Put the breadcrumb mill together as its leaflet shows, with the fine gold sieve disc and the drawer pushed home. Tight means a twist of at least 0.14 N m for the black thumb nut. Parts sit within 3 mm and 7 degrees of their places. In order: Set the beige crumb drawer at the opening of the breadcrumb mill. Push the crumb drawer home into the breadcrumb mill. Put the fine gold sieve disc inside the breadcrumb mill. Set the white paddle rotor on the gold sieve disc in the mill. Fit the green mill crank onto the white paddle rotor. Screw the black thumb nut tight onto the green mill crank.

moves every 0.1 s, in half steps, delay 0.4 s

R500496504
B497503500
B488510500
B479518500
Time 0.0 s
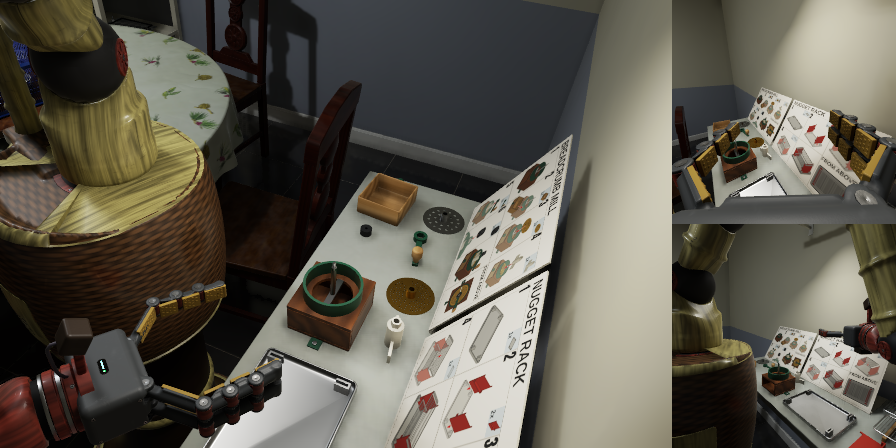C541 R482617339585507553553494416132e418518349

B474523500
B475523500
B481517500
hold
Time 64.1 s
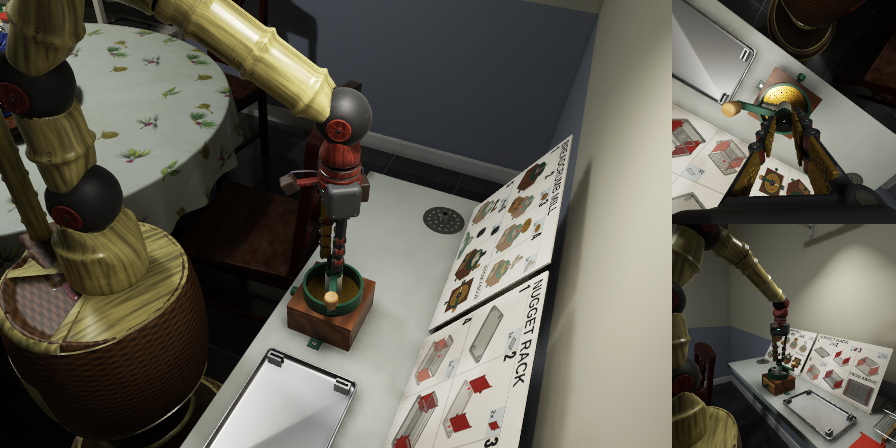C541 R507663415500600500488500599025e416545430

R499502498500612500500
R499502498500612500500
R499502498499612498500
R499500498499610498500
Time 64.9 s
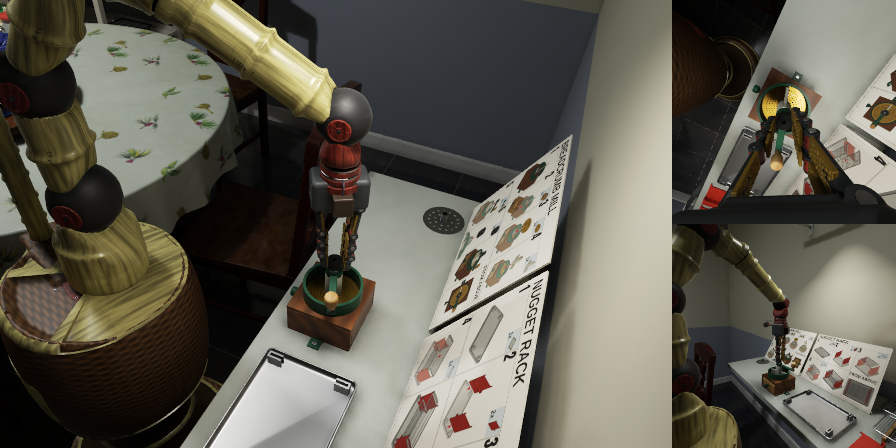C541 R507663415500600500600500504025e416545430

R499500498500610500500
R499500498499604498510
R499500498499566498500
hold
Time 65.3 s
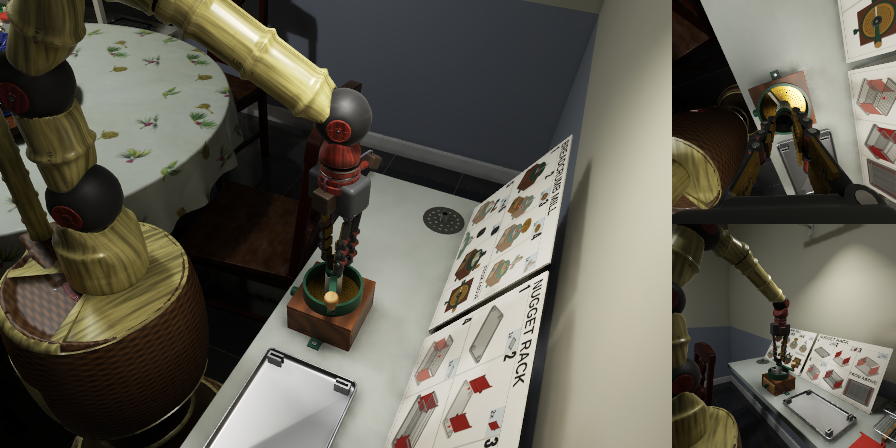C541 R507663415500600500570500429025e416545430

R499500498500504500500
hold
hold
hold
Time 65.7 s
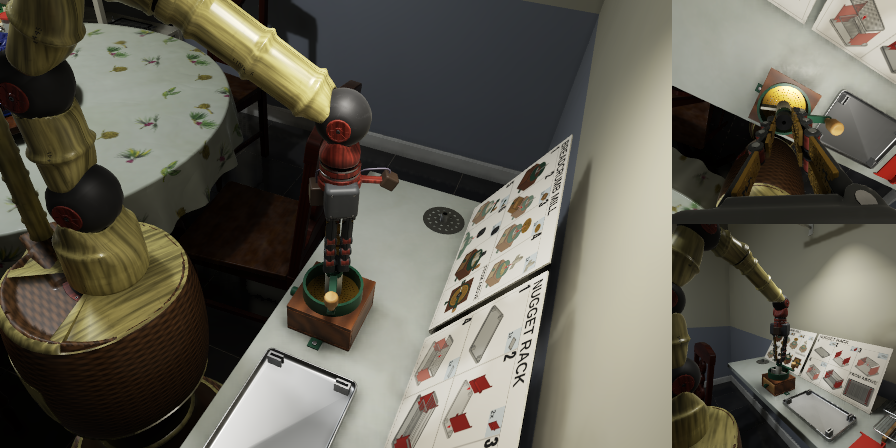C541 R507663415500600500509500400025e416545430

hold
R496496502499492498500
R496498502500454500500
R496498500500414500500
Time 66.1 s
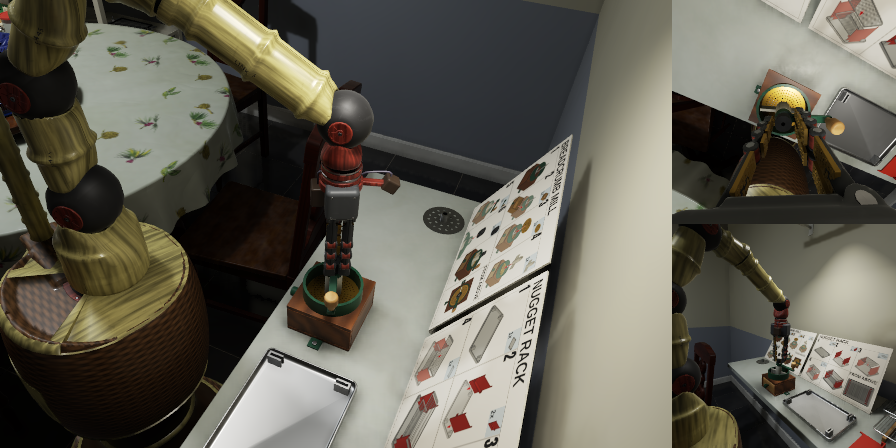C541 R507663414500600500508500400035e416545430

R497496499500394500500
R497496499500390500500
R498496501500390500500
R498498501500392500500
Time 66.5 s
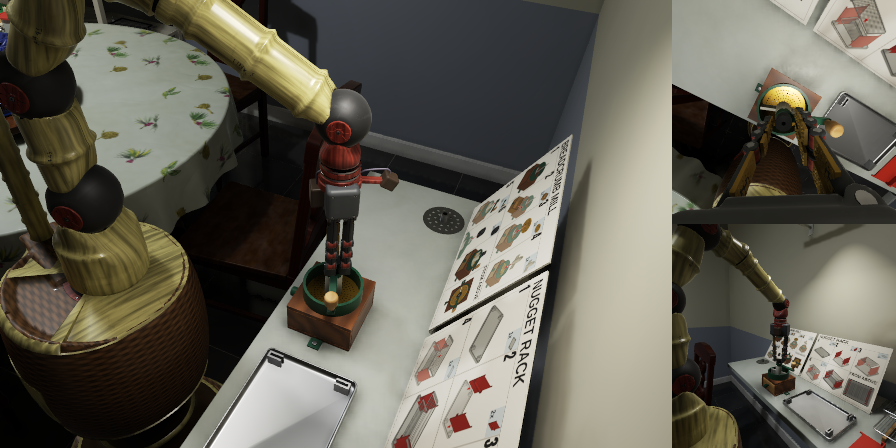C541 R507663415500600500522500402035e416545430

R496498500500390500500
R496496500499390498500
R497496499499390498500
R497496499500390500500
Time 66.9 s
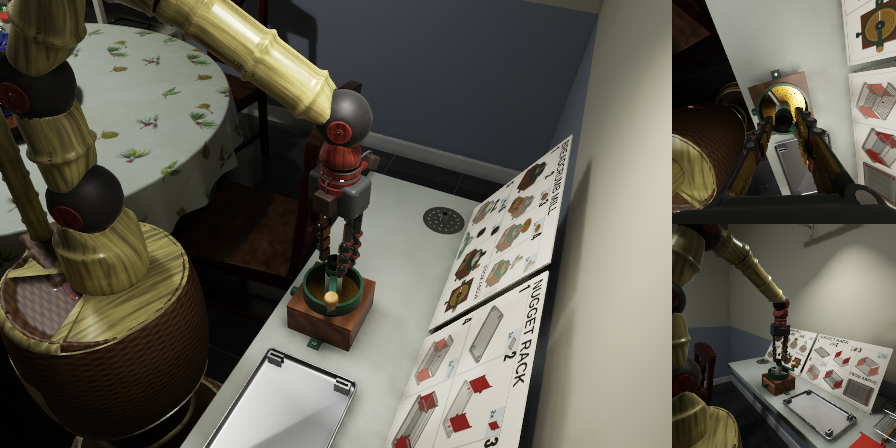C541 R507663414500600500586500449035e416545430

R497498499498392501500
R498498501498392501500
R496496502500390500500
R497496499500390500500
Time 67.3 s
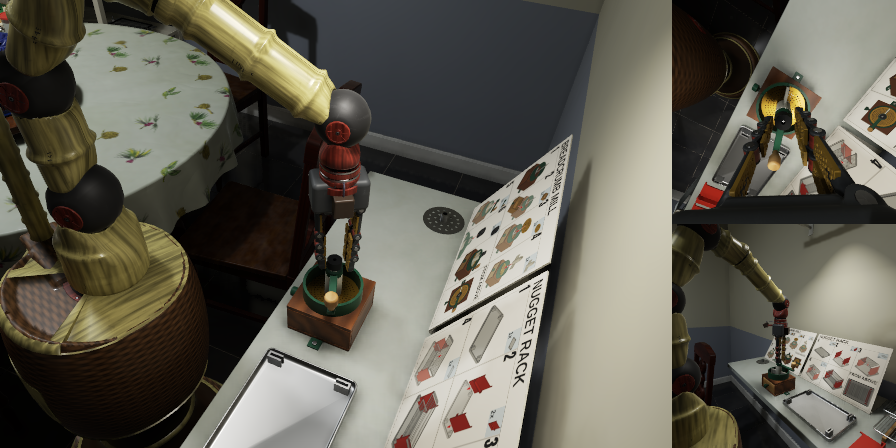C541 R507663414501600500596499528035e415545430

R497496499500390500500
R497498499500390500500
R497498499499392498500
R496496500499392498500
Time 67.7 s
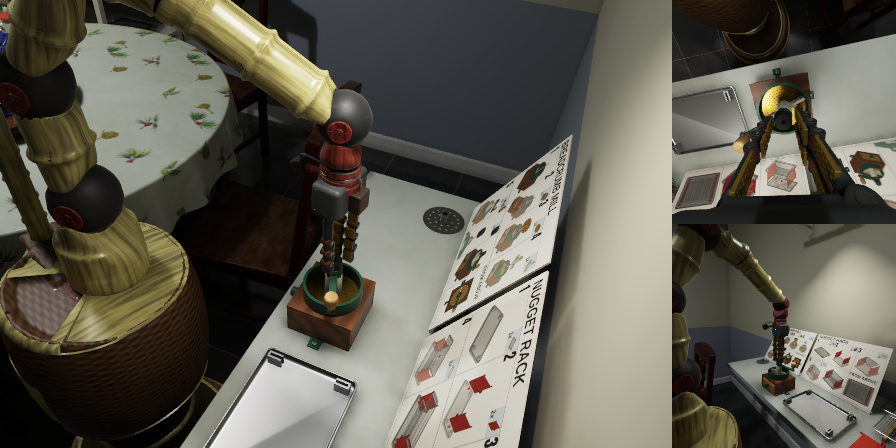C541 R507663415500600500544500590035e416545430

R496496502498390501500
R498496501498390501500
R498498501500390500500
R497496499500390500500
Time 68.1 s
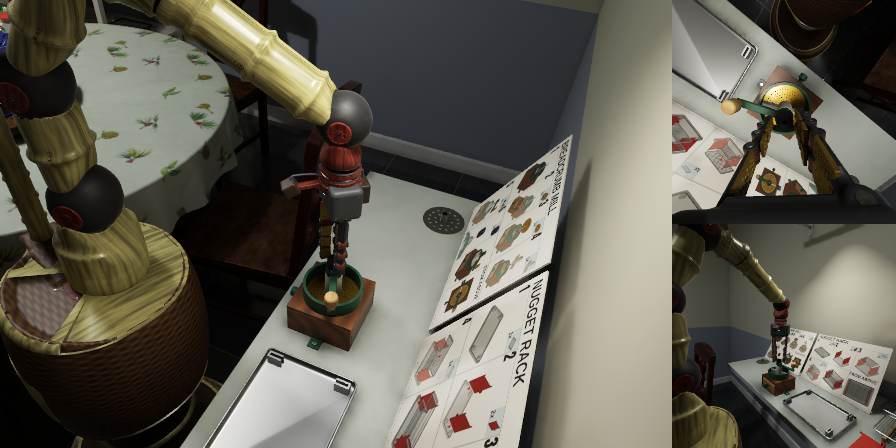C541 R507663414500600500464500593035e416545430

R496496500499392498500
R496496500499392498500
R496496500500390500500
R498496501500390500500
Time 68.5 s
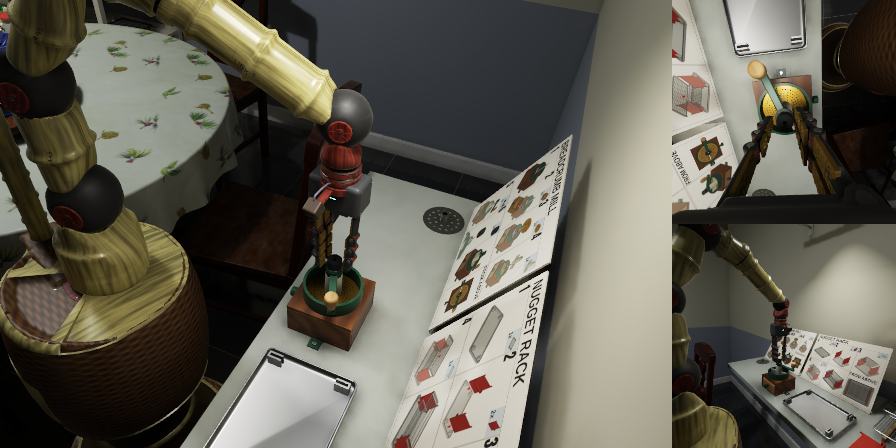C541 R507663415500600500407500537035e416545430

R498498501500390500500
R497498499500398500500
R497496499499436498500
Re506494499
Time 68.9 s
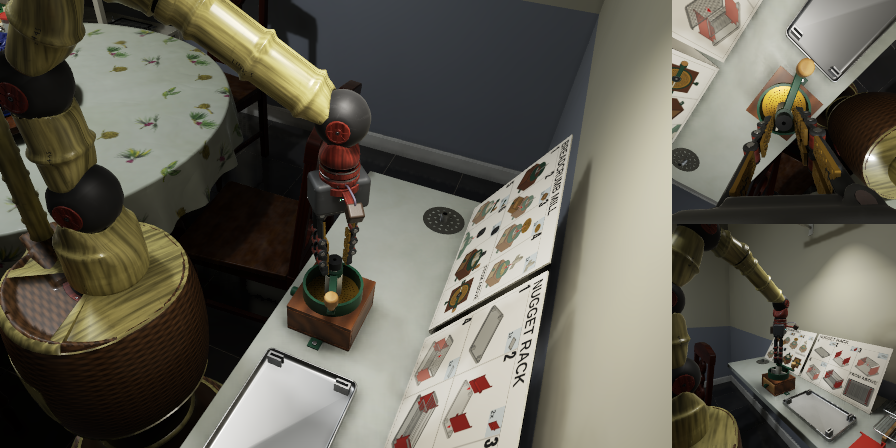C541 R507663414500600500410500457035e415545430

R496496502500498500500
R496498502500500500482
R497498499500500500500
hold
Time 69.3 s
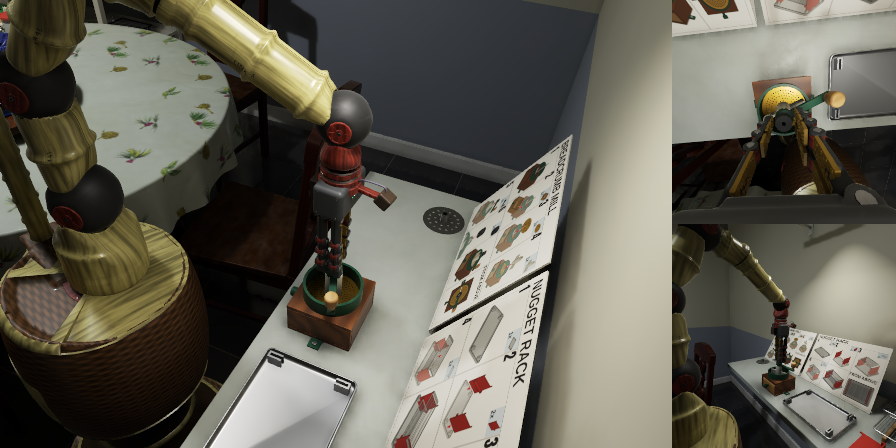C541 R507663414500600500457500410035e416545430

hold
hold
hold
hold
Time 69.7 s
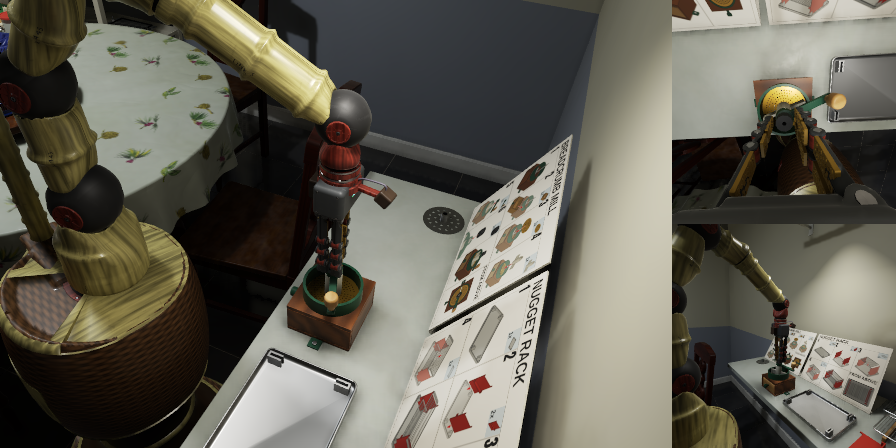C541 R507663414500600500459500409035e416545430

hold
hold
hold
hold
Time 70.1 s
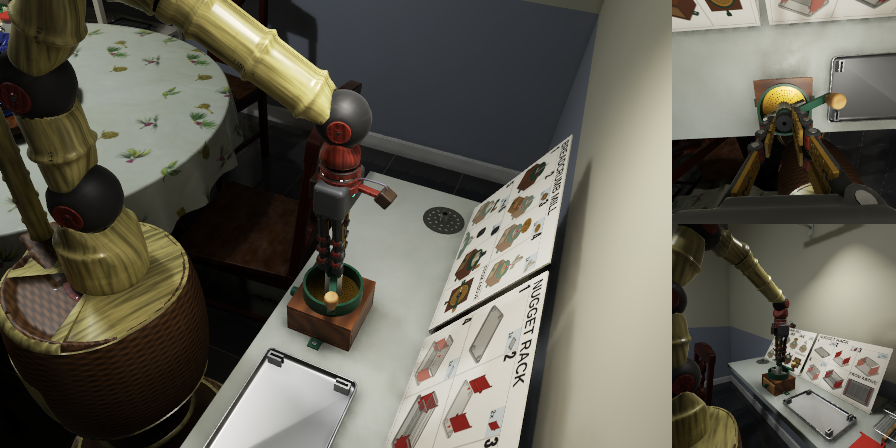C541 R507663415500600500459500409026e416545430

hold
R497496499500546500500
R497496499500592500500
R497496499500608500500
R496496500500610500500
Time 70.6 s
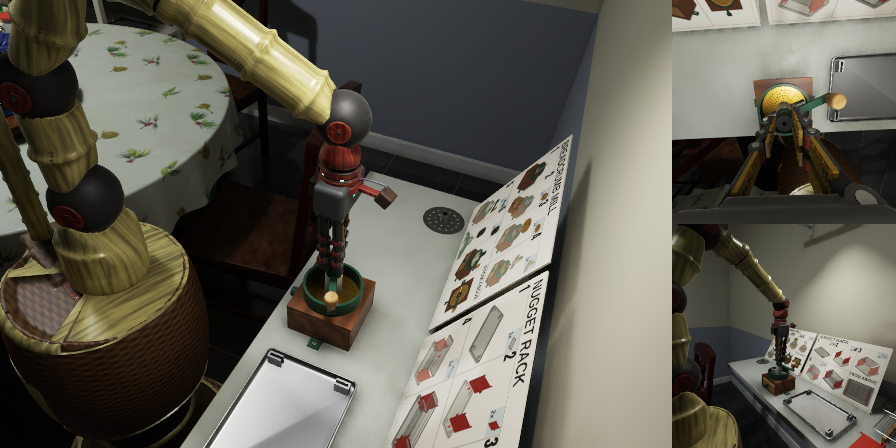C541 R507663415500600500459500409025e416545430

R496496500500610500500
R496496500502610499500
R496496502502610499500
R498496501500610500500
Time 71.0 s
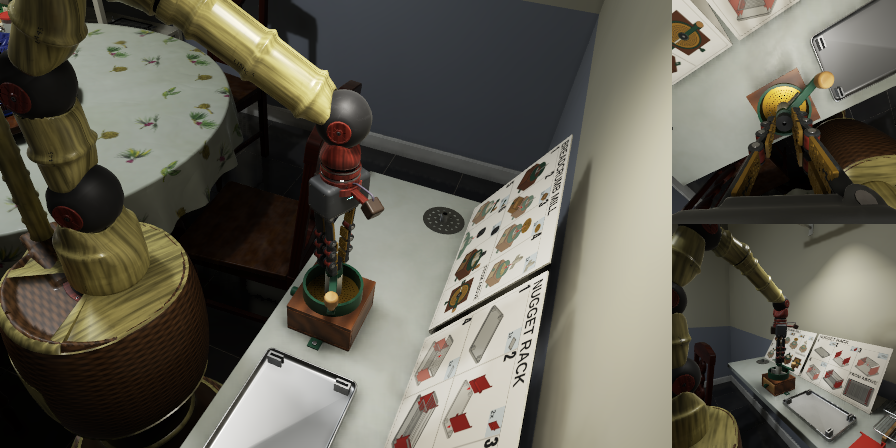C541 R507663414500600500418500443025e416545430

R498496501500610500500
R498496501502610499500
R498496501502608499500
R498496501501608497500
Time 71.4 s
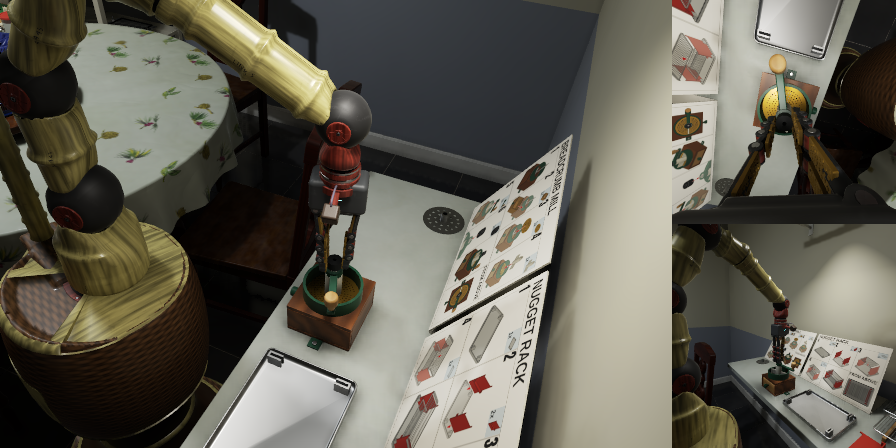C541 R507663414500600500403500522025e416545430

R498496501501610497500
R500496500502610499500
R500496500502610499500
R500496500501610497500
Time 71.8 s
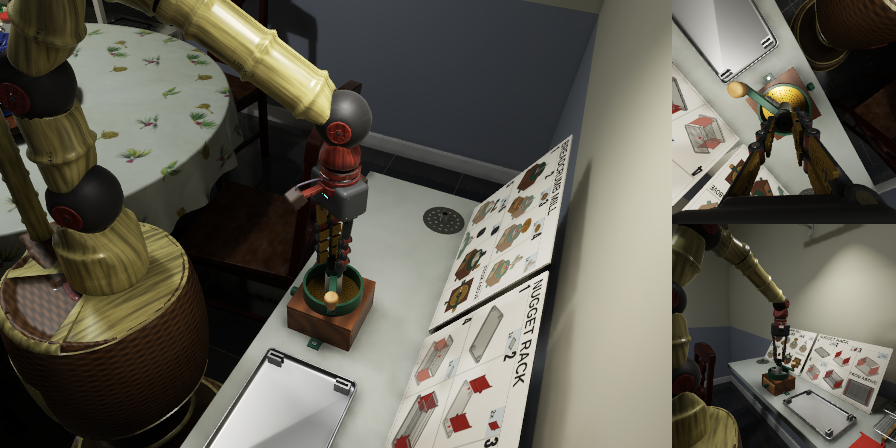C541 R507663414500600500450500587025e416545430

R500496500501610497500
R500496500501610497500
R502496499501610497500
R502496499501610497500
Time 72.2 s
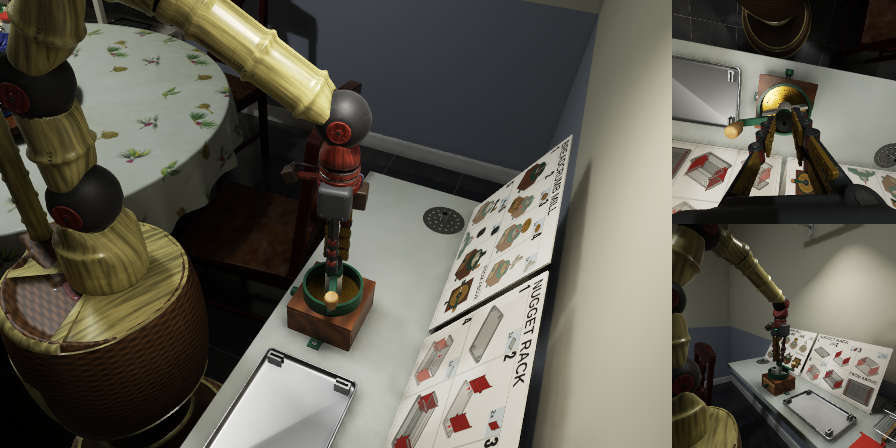C541 R507663414500600500530500596025e416545430

R501496497501610497500
R501496497501610497500
R499496498499610498500
R499496498499610498500
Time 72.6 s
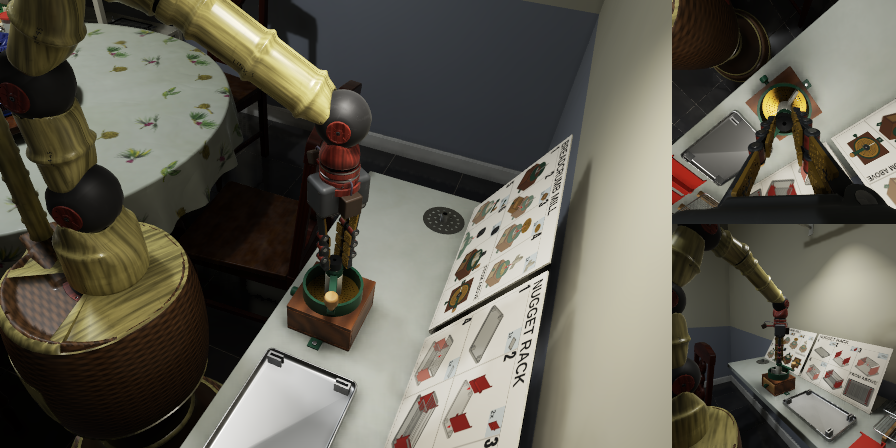C541 R507664415500600500590501543025e416545430

R499496498499610498500
R498496496499610498500
R498496496499608498500
R498496496499602498510
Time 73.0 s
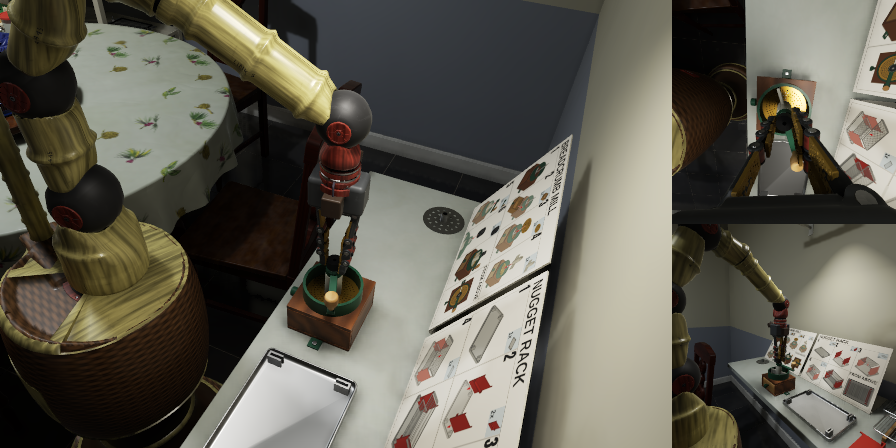C541 R507664415500600500593500463025e416545430

R496496497500564500500
R496496497500522500500
hold
R496496497499500498500
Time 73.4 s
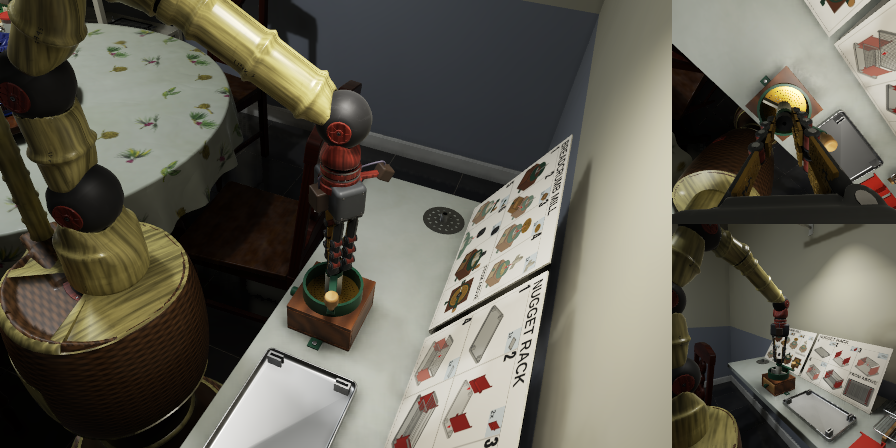C541 R507664415500600500536500407025e416545430

hold
R496498502500492500500
R496498502500454500500
R498496501500412500500
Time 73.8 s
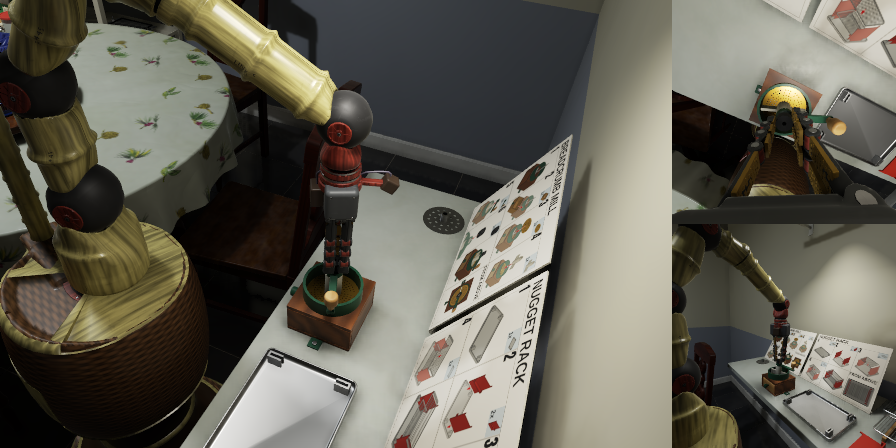C541 R507664415500600500508500400028e416545430

R497496499500394500500
R497496499500390500500
R496498500499390498500
R496496502499390498500
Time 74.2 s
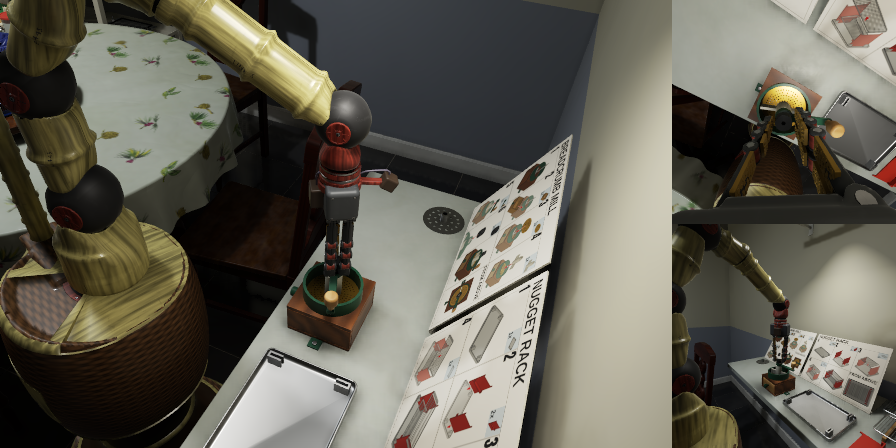C541 R507664414500600500522500402035e416545430

R496496502498390501500
R497496499498390501500
R497498499500392500500
R497498499500392500500
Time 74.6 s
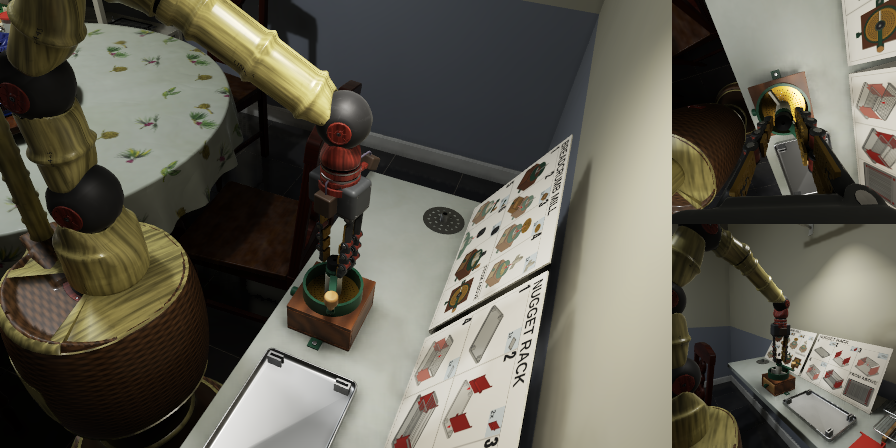C541 R507664414500600500586500449035e416545430

R497496499500390500500
R498496501500390500500
R498496501500390500500
R497498499500390500500
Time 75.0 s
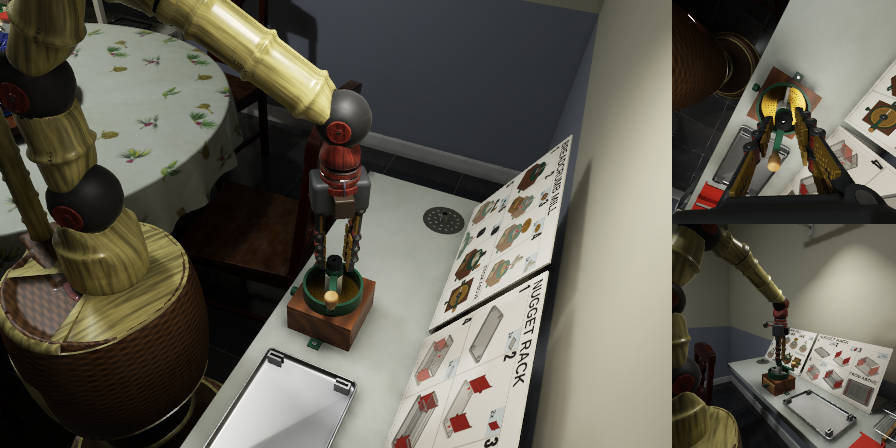C541 R507664414500600500596500528035e416545430

R497498499499392498500
R496496500499392498500
R496496500498390501500
R497496499498390501500
